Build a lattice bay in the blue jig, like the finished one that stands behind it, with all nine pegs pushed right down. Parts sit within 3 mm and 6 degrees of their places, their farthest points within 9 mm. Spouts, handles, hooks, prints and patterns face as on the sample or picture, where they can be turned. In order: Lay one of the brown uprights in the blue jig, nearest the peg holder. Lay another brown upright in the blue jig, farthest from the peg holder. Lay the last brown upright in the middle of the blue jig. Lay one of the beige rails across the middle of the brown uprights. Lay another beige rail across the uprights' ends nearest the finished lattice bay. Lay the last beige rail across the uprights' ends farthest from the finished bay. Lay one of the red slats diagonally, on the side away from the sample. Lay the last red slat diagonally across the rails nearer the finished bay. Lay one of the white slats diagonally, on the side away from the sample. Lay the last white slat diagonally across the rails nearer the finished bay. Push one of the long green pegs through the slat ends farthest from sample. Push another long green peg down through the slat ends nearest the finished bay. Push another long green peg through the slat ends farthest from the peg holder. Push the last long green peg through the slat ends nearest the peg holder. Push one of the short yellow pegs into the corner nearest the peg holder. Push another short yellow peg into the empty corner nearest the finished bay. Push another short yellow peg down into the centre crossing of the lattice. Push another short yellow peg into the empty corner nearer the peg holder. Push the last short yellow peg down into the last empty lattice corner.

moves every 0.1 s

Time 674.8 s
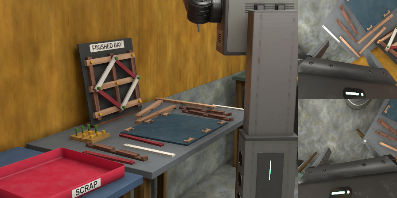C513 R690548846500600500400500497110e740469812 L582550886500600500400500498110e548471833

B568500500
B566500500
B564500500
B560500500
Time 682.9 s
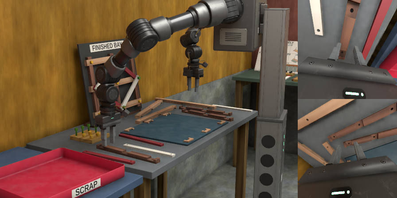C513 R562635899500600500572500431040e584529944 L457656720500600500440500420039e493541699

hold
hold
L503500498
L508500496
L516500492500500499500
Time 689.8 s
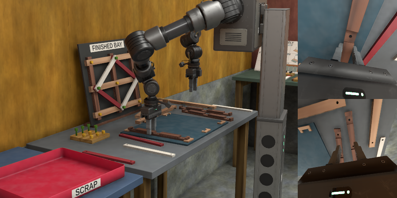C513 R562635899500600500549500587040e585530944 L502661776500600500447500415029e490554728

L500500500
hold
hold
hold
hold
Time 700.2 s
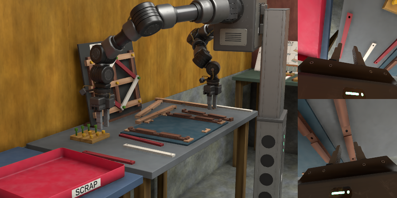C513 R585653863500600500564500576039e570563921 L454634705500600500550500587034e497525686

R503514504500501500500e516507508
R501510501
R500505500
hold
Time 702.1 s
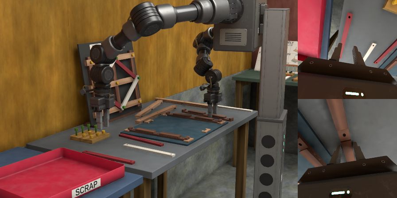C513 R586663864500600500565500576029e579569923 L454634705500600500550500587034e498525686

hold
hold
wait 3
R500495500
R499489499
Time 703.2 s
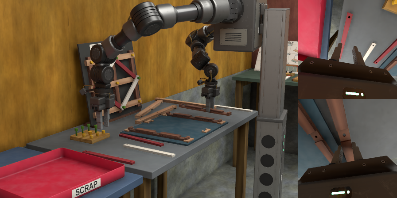C513 R580653856500600499564501577029e567566917 L454634705500600500550500587034e498525686

R467489456501497499500e449492446
R466493454501497500500e449485442
R466495454500497500500e458483445
R466495454500496500500
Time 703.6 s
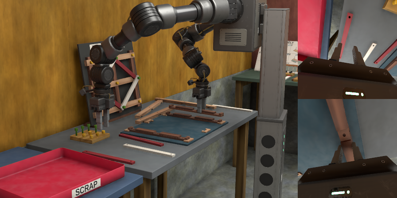C513 R566650837500600500560500580029e548561894 L453634704500600500550500587034e498525686

R467495455500497500500
R466496455500497501500
R466498456499497501500e490500462
R467500456499497500500
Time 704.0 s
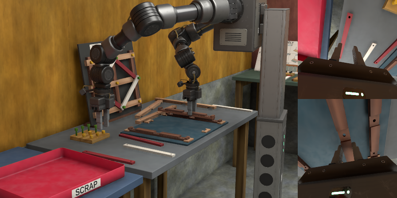C513 R552649819501600500556500583029e541559876 L454634704500600500550500587034e497525686

R470503459500497500500
R474507465500497501500
R482513475
R489517486
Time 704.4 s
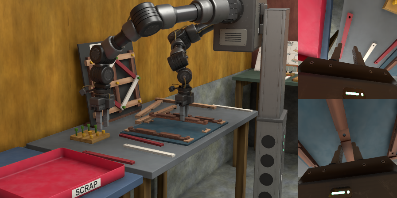C513 R543653805500600500554500584029e539560862 L453634704500600500550500587034e498525686

R495515494 L501499501
R499511500
hold
R500502501
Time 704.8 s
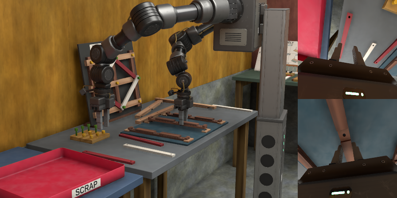C513 R542657805500600500554500584029e541563860 L454634705500600500550500587034e498525686

R500500500
hold
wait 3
R500502500
R501505500
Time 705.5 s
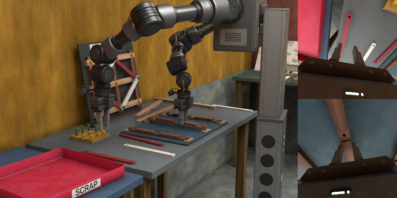C513 R542658804500600500554500584029e541563860 L454634705500600500550500587034e498525686

R501507500500499500500
R500506500
R500505500
R500505500
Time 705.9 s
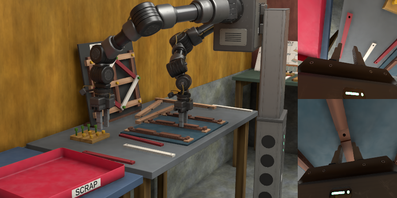C513 R542660804500600500553500585029e542564859 L454634705500600500550500587034e498525686

hold
hold
hold
R500501500500500500510
hold
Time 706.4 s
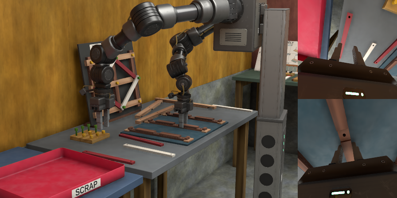C513 R542661804500600500553500585029e542565859 L454634705500600500550500587034e498525686

hold
hold
R501499500
hold
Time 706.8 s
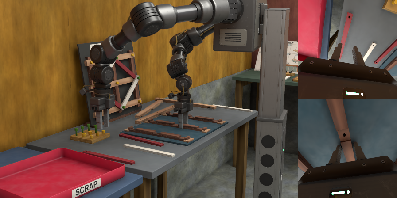C513 R542661804500600500553500585039e542565859 L454634705500600500550500587034e498525686

hold
hold
R500495500
R500489501
R501479505
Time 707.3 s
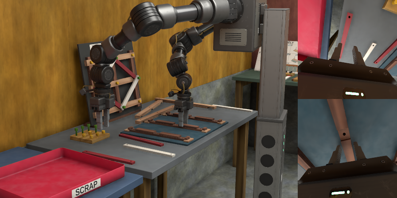C513 R542658805500600500553500585039e541564859 L454634704500600500550500587034e498525686

R503472512
R505477528
R507485545e497483543
R509493556500501499500e501484552
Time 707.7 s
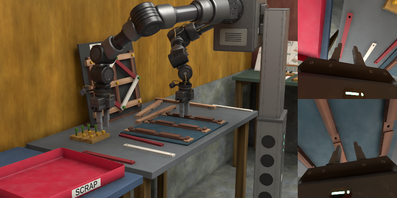C513 R544649818499600500553500585039e539558871 L454634704500600500550500587034e498525686

R510497558e507488555
R510500557e514493555
R510500557e518492556
R510500557500501500500
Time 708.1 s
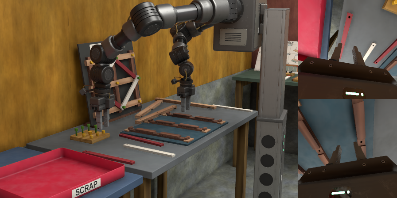C513 R548649842500600500554500584039e544553894 L454634705500600500550500587034e498525686

R510499557
R510499556
R510500557
R509500557
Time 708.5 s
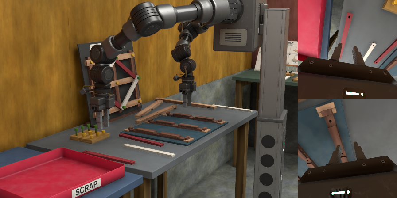C513 R552649865500600500554500584039e556549916 L454634705500600500550500587034e498525686

R509499556500501500500e537484544
R510499556
R510499557
R510499557
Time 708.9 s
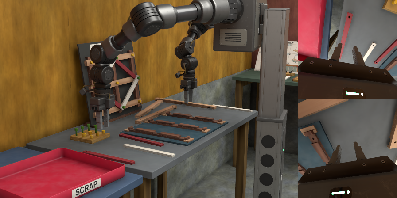C513 R555648889500600500555500583039e573543934 L454634705500600500550500587034e498525686

R509499557
R509499556500501500500e537484523
R509499557
R509499556
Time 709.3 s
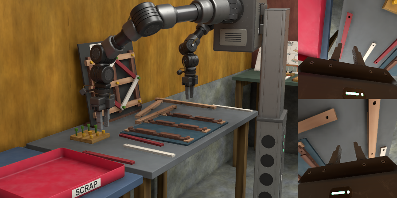C513 R559648913500600500556500583039e589537944 L454634705500600500550500587034e498525685

R510500555
R509502551
R507507545
R505514531501501500500
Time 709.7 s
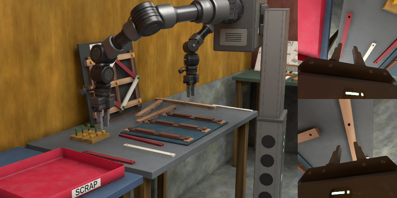C513 R562650933500600499556501583039e601534949 L454634705500600500550500587034e498525685

R503518518
R501516507
R500511502500500500500
R500506500
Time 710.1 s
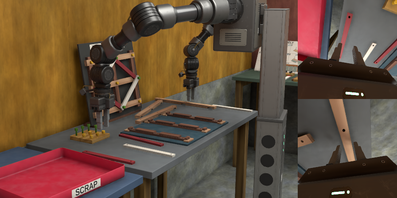C513 R563656936500600500556500583039e600538948 L454634705500600500550500587034e498525685

hold
hold
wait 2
R500503500
R500507500
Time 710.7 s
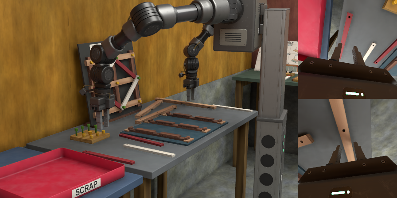C513 R563656936500600500557500583039e600539948 L454634705500600500550500587034e498525685

R500512500
R500515499
R500513500
R500509500
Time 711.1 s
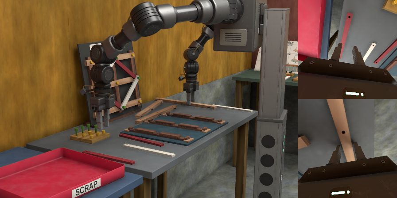C513 R563662936500600500556500583039e598542946 L454634705500600500550500587034e498525685

R500504500
hold
hold
R500500500500500500461
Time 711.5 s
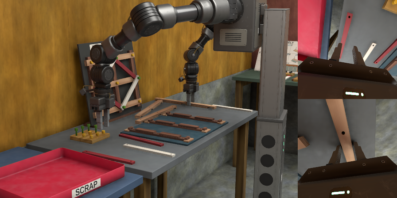C513 R563663936500600500556500583039e598543946 L454634705500600500550500587034e498525685

R500500500
hold
hold
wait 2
R500495500
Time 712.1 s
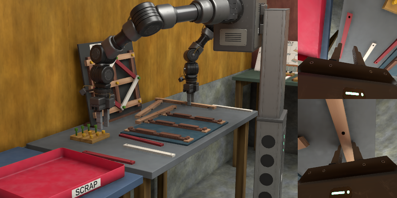C513 R563663936500600500556500583029e598543946 L454634705500600500550500587034e498525685

R500489499
R499480493500497500500
R499475485500493500500
R499477471500488500500
